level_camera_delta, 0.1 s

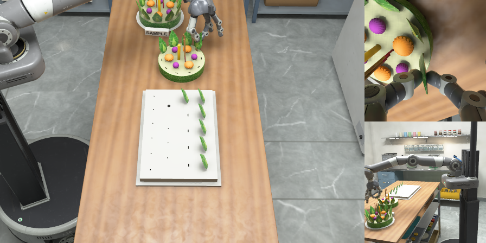R 92 1183 1347, 0 96 -27, 76 17 63, 3, tips 0 -16 175, 30 95 177, 0 10 178, -30 94 176. Base. Camera 1293, 1 80 60, 100 -1 0

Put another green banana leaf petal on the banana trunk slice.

R500508500500500500497t500508497i500500500m500490496
